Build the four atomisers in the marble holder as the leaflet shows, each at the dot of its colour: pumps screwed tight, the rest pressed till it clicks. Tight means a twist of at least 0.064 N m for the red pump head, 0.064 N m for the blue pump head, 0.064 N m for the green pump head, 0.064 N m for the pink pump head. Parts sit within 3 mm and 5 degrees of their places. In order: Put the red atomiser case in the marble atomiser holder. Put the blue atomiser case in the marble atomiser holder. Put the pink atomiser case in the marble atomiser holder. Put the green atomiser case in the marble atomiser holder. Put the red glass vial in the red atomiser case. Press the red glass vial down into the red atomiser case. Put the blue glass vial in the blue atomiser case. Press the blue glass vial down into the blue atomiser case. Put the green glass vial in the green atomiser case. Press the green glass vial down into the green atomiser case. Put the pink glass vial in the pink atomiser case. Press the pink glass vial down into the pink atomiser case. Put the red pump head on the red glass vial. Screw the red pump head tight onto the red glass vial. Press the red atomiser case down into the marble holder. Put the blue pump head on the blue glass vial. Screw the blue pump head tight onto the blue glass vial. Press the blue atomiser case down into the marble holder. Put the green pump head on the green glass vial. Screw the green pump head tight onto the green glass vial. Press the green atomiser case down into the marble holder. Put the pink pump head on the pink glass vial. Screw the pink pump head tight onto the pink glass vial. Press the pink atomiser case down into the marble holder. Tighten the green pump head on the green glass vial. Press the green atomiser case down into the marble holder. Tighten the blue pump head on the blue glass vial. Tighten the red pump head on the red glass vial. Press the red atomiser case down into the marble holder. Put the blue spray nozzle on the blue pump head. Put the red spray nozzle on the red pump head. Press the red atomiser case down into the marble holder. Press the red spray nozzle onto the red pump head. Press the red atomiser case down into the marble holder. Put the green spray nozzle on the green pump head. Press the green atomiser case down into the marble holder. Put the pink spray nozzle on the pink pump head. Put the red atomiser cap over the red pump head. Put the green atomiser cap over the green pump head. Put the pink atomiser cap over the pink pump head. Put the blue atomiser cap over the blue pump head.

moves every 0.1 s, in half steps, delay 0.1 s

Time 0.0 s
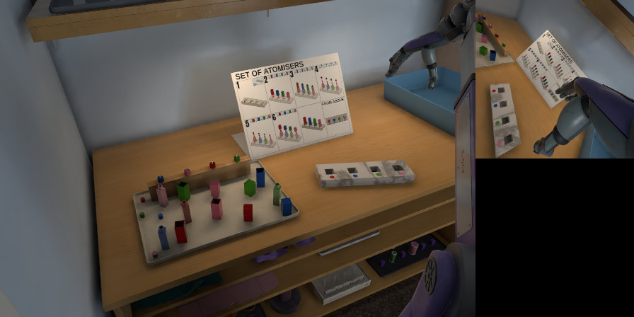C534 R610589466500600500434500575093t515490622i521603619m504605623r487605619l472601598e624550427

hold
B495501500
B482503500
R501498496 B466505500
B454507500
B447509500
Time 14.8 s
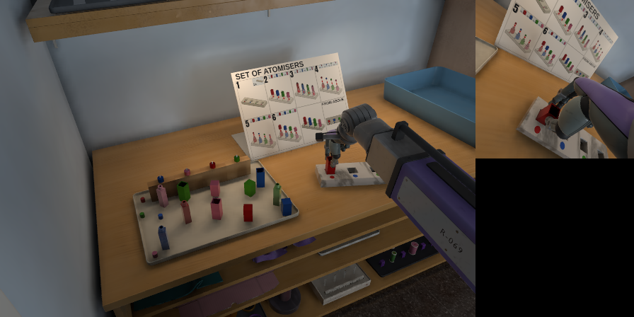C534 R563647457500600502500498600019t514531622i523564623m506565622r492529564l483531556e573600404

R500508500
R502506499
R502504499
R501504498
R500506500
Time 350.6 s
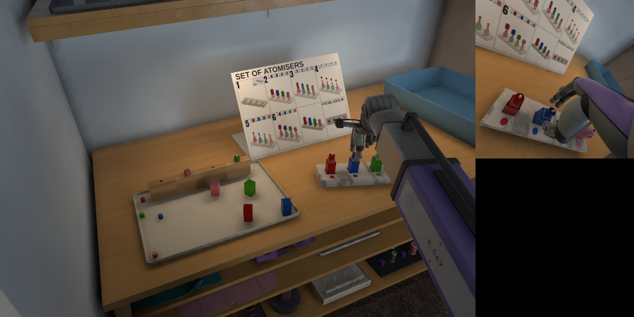C534 R580641457500600500521500598038t515521622i523574623m507574623r492532577l482532569e579594405

R500520500501466498500
R499526502500470500500
R499530502500478500500
R500522500499488502500
hold
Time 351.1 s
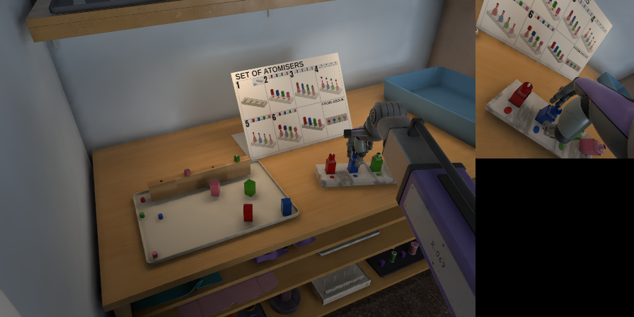C534 R580647458501600500496500600038t515521622i523574623m506574623r492532578l482532570e584599405

hold
hold
Rt500502501i500495500m500497500
Rt500504501i500493500m500494500
Rt500504500i500492500
Rt500505500i500492500m500494500
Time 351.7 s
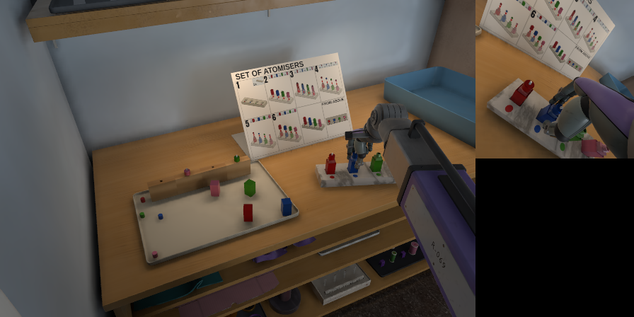C534 R580648458500600500495500600031t515524622i523569623m506570623r492532578l482532570e584600405

Rt500505500i500492499m500494500
Rt500505500i500493499m500494500
Rt500500499i500499500m500494500
Rt500503499i500499500m500499500
Rt501513496i499495499m500496498r500499498l501500499
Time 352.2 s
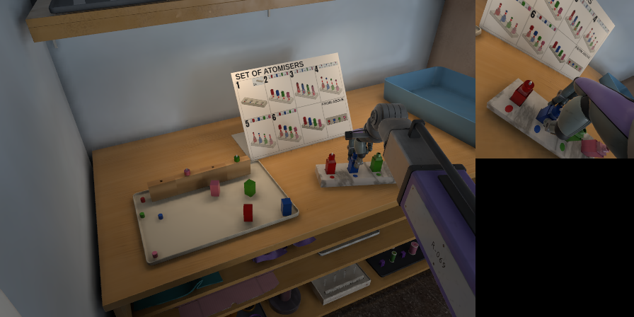C534 R580648458500600500495500600022t515526622i524563623m507563624r492532578l482532570e584600406

Rt502522493i499490498m499492496r500499496l501499496
Rt503526490i498487496m499488494l502499496
Rr500499496l502499496
Ri498486496m499487495r500499496l502500496
Rm499488495r500499496l501499496
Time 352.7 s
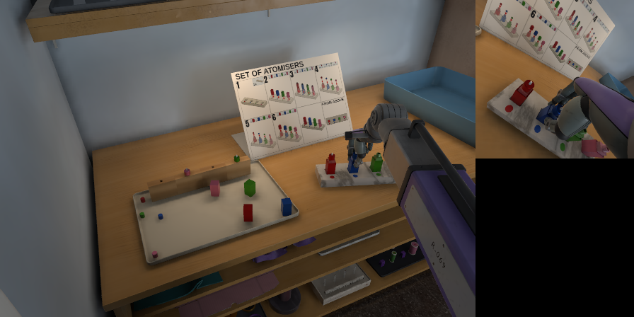C534 R580648458500600500495500600019t515529622i524562623m506562623r492531574l483531566e584600405

Rr500499496l501499496
Rt502524491r500499496l501499496
R498498499499500498500r500499496
R498496501r500499496
R498494501497500497500r500499496l500501499
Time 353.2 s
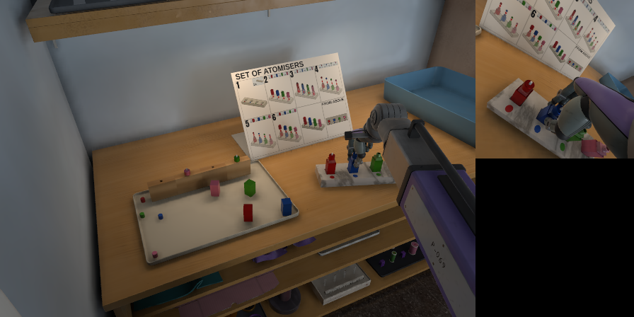C534 R580648458501600499495501600019t515529622i524562623m506563623r492529569l484530559e584600406

hold
Rt503524491r500500496l500501499
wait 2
R501500498
R501502498
R501504498
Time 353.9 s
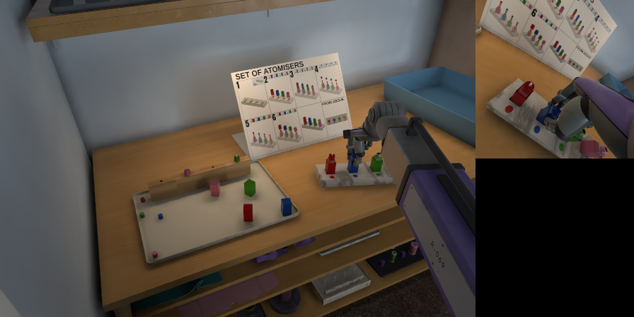C534 R580648458502600498495502600019t515529622i524562623m506563623r492528565l483531557e583599407

R501504498
R501504498
R500506500
R500508500
R500510500
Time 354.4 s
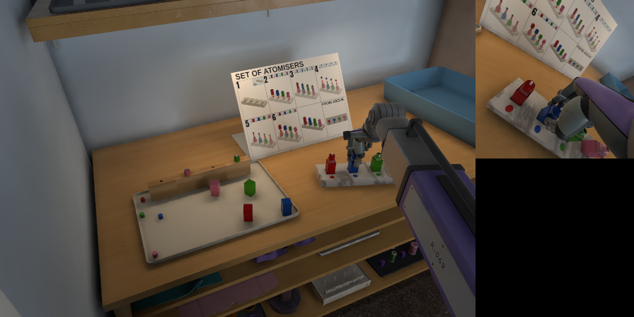C534 R580648458502600498496502600019t515529622i524562623m506563623r492528565l483531557e584600407

R501512498
R501514498
R501516498
R500518500
R500500500500500500500
hold
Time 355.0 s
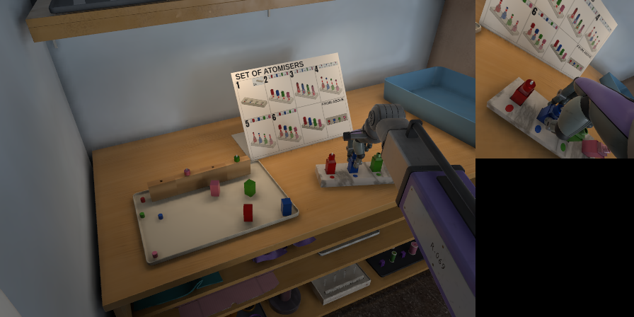C534 R580649458502600498496502600018t515529622i524562623m506562623r492528565l483531557e584600407

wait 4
Rt502521492i498489497m500489495
Rt501509497i499495499m500496498r500500499
Rt500499500i500501500m500501500r500499500
Rr499500500
Rt500499500i500501500m500501500r500500499
R499500498r500501500
Rt500498500i500502500m500502500
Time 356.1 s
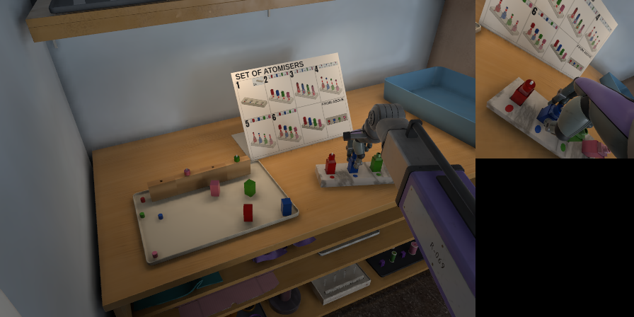C534 R580649458502600498496502600023t515527622i524564623m506565623r492528565l483531557e584600406

Rt500494500i500507500m500507500r500500502l500500502
Ri500510500m500510500r499500503l499500505
Rt500497500i499507500m500507500
Rm500502500r499502508l500501509
Rl500501506
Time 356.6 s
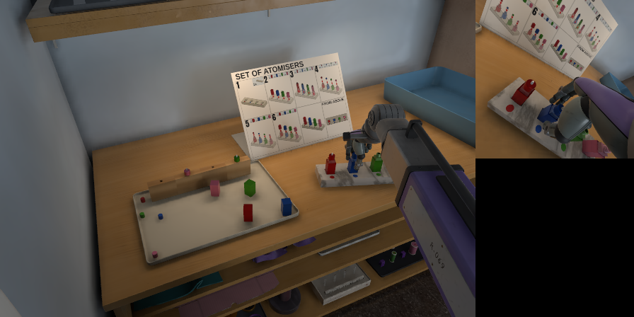C534 R580649458502600498496502600037t514522622i524573623m506574623r492529569l482531561e583600406

R500498500r500502506l500501505
R500486500r500501503l500501504
R500472500r500501502l500501502
R501454498l500501502
R501444498l500501502
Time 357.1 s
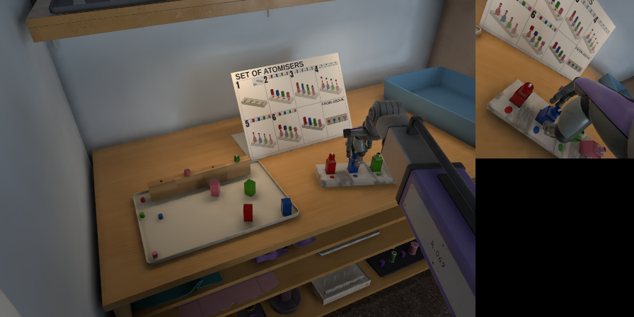C534 R580646458502600498496502600036t514522622i523574623m506573623r491531577l482532569e583598406

R501444498
R500456500
R500474500
hold
hold
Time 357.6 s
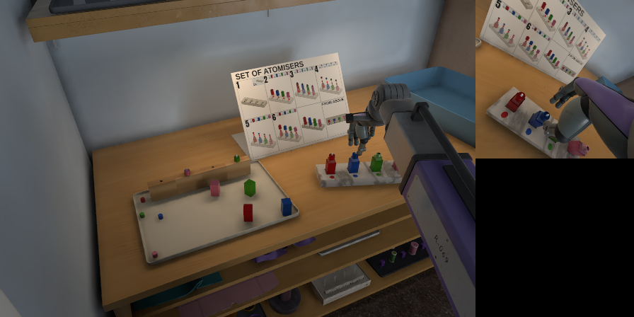C534 R580636458502600498496502600036t514522622i523574623m506573623r491532578l482533570e583589407

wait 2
Rt500494501i499507500m500494497
Rt500484502i496518499m499480488
Rt500475501i494525497m499471478
Rt501474499i495523495m500472470
Ri496514496m501484480
hold
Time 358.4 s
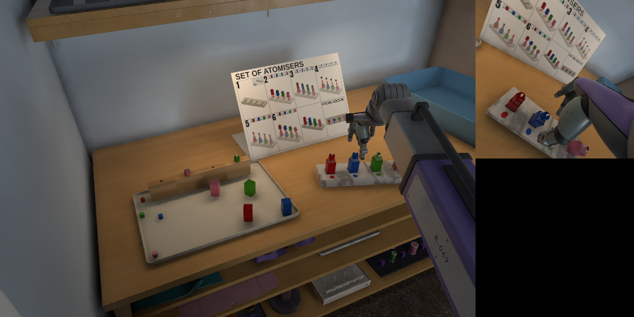C534 R580636458502600498496502600057t515499623i518598621m505544602r491532578l482533570e584589407

Rm501497493
Ri499500500
R496492499t499503500i499497501
R487480500t499507500i499494502
R466470502t500510500i500492502
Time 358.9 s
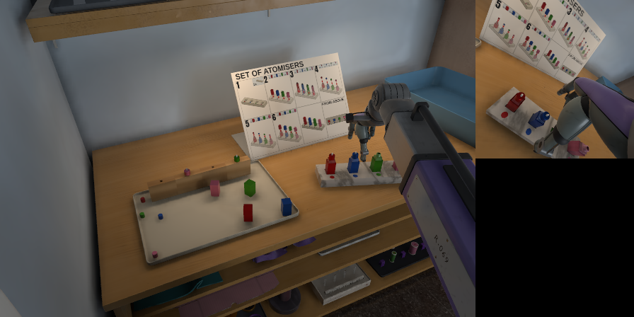C534 R580636458502600498496502600065t515491622i516604618m506537588r491532578l482533570e583589407

R436468504t500510500i500490503
R410472507t500511500i500491502
R395480509t500511500i500493502
R391486510t500510500i500493501
R389492509501500502500t500508500i500491501
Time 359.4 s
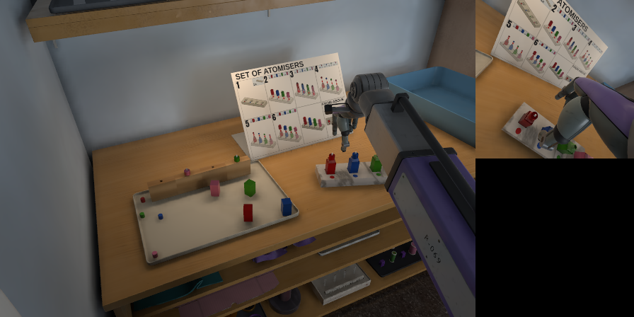C534 R564629460502600498496502600042t515507622i515590622m506536587r491532578l482533570e570584408

R389496509t500506500i500490501
R389498509501502502500t500504500i500489500
R387500508t500504500i500489500
R389500509t500505500
R391500510t500506500i499495500
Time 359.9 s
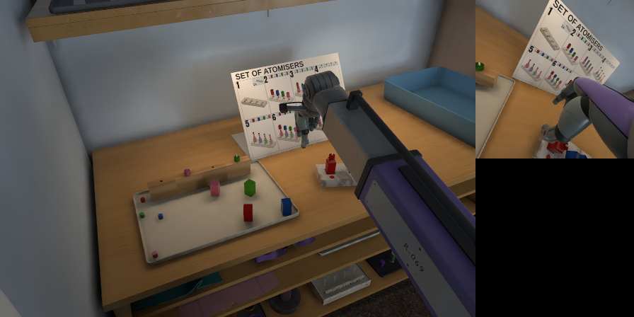C534 R537629462501600499497501600025t515516622i515575623m506536587r491532578l482533570e547583411

R391502510t500507500i499497500
R389508509501500502500t500503500
R390514507t500503499i501492499m500500499r500499499
R393518508t500503500i500499500m499500500r500499500
R400524508
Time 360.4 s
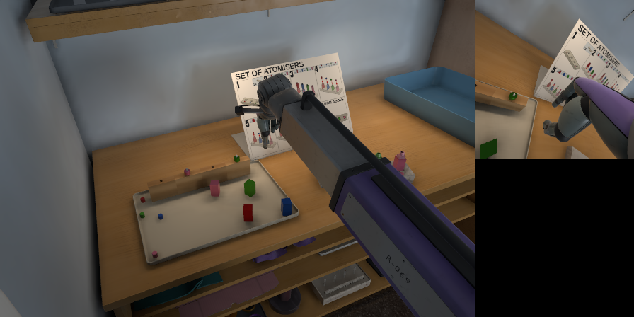C534 R510630464501600499497501600014t515523622i515568623m506536587r491532578l482533570e524584414

R415530506502502501500t500502500
R441534503
R468528501m501500500
R489516501
R498504499
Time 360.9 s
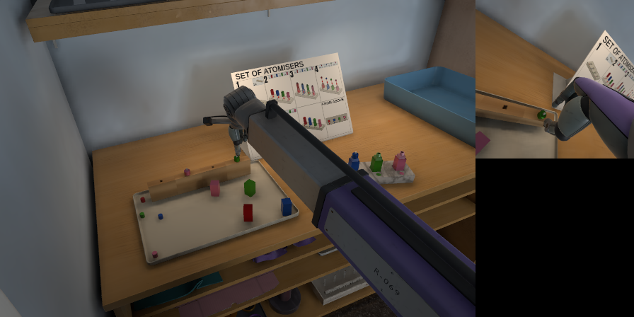C534 R492637465501600500498500600011t515526622i515569623m506536587r492531578l482533570e508590416

hold
hold
R502498499
hold
hold
R504498499
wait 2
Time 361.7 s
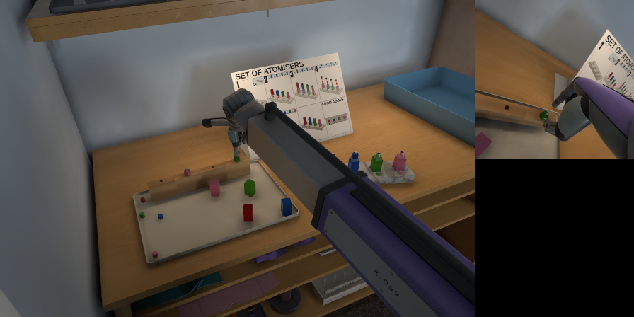C534 R492638465501600500498500600011t515526622i515569623m507536587r492531578l482533570e508591416

hold
R501510498499500502500
R501522498
R500528500
R500526500
R501520498
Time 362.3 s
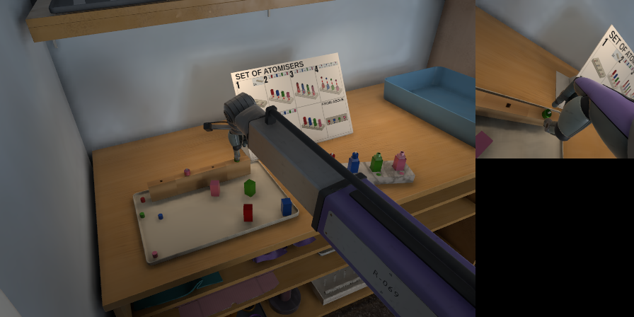C534 R492642465500600500498500600011t515526622i515569623m507536587r492531578l482533570e508594416

R501516498
hold
R502502499
R502498499
hold
hold
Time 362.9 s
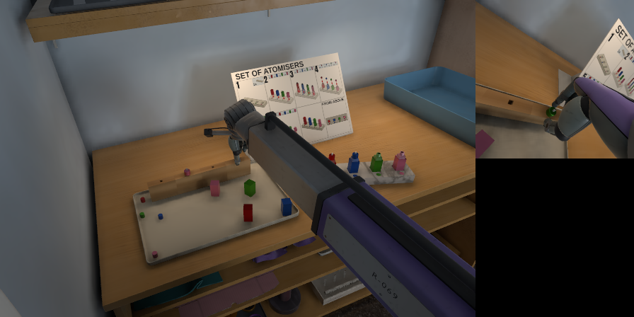C534 R492646465500600500498500600011t515526622i515569623m507536587r492531578l482533570e508597416

hold
Rt500501500i501497500
Rt500505500i501494499
Ri501494499
Rt500504500
Rt500504500i500501500
Rt500504500
Rt500504500i500502501
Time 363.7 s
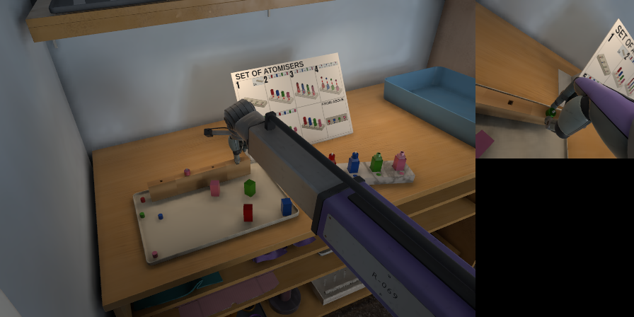C534 R492646465500600500498500600004t515531622i516563622m507536587r492531578l482533570e508597416

Rt500504500
Rt500499500
Ri500497500
Ri500495499
Ri500495499
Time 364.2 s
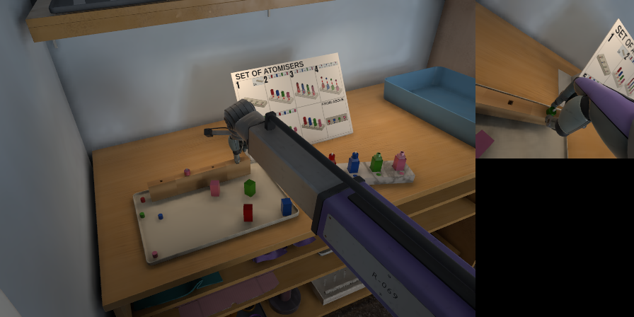C534 R492646465500600500498500600002t515533622i516565623m507536587r492531578l482533570e508597416

Rt500501500i500501500
Rt500507498i500498500m500500499r500500499
Rt501511496i501493498m500498496r500499496l501499497
Ri502490498l502499496
Rm500498496r500499496
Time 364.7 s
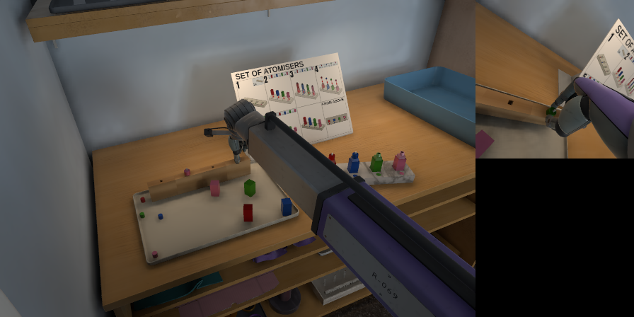C534 R492646465500600500498500600000t515535621i516563622m507536586r492531577l482532569e508597416

Ri501490498m500498496r500499496l502499496
Rm500498496r500499496l501499496
Rt501508498m500499496r500499496l501499496
Ri501492498m500499496r500499496l501499496
Rm500499496r500499496l501500496
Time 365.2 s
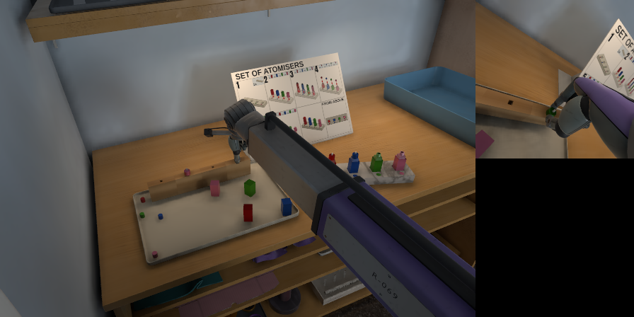C534 R492646465500600500498500600000t515534621i516562622m507533580r492529572l484531563e508597416

R501486498t501510497m500499496r500499496
R501464498t501509497m500499496r500499496l500500498
R502432499
R504406499m500500497r500500497l500501499
R526398497
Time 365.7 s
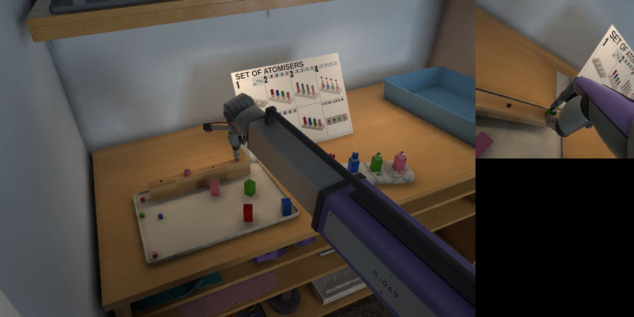C534 R491640465500600500498500600000t515534622i516562622m507532574r492528567l484530558e508592416

R560412495
R594436492m500501498r500501498
R613456491
R620468489
R620478489r500501497
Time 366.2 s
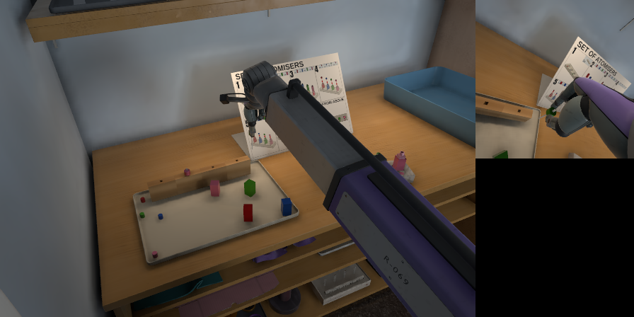C534 R507621464500600500498500600000t515534622i516562622m507533571r492528565l484531557e522577414

R622482490
R622488490
R622492488
R622496490
R622496490
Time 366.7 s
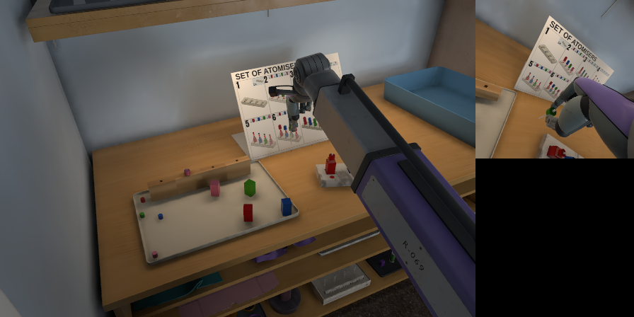C534 R536618462499600500498500600000t515534622i516562622m507533570r492529564l483531556e547574411

R622498490
R620498489
R622498490
R622500488
R622502488
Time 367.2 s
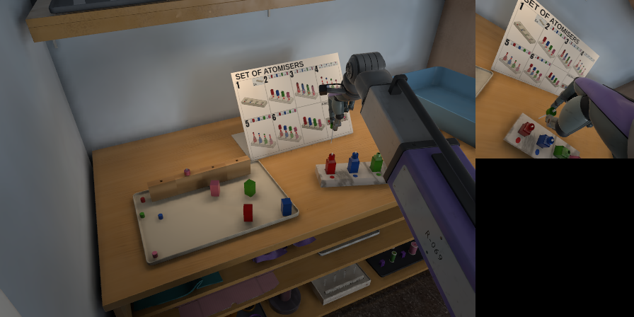C534 R565617460499600500498500600000t515534622i516562622m507533570r493529564l483531556e572574409

R620510489
R615516490
R596524493
R567528493
R537524496
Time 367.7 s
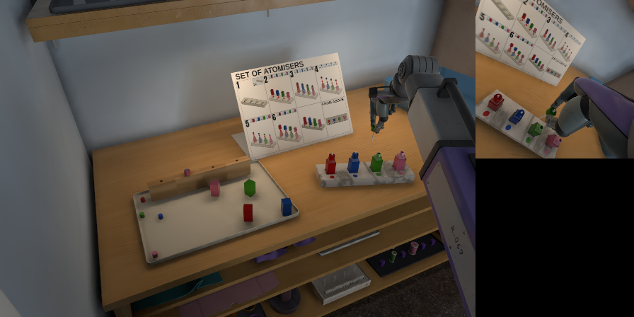C534 R591620459499600500498500600000t515534622i516562622m507533570r492529564l483531556e595577407

R516514496
hold
hold
R498498499
hold
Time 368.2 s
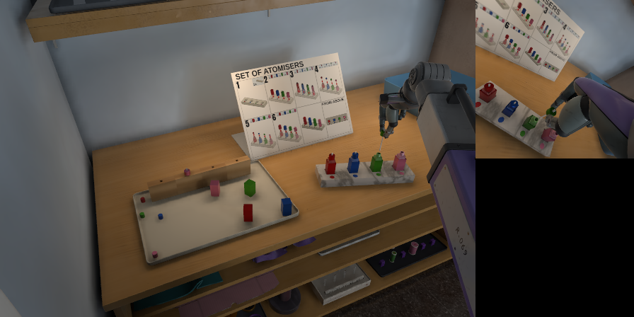C534 R598624458500600500498500600000t515534622i516562622m507533570r492529564l483531556e599580406

hold
R498498499
R496498499
hold
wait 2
R502516499
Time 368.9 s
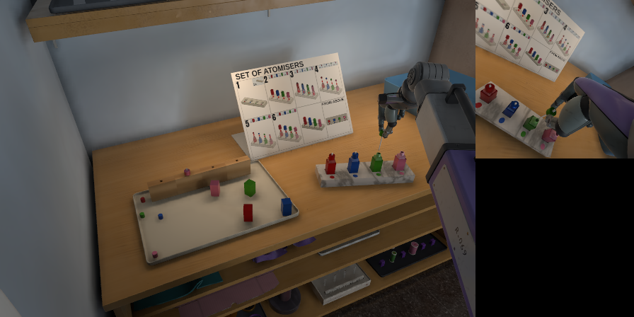C534 R597624458500600500498500600000t515534622i516562622m507533570r492529564l483531556e598580406

R502536499
R502550499
R501550498
R501544498
R499536498
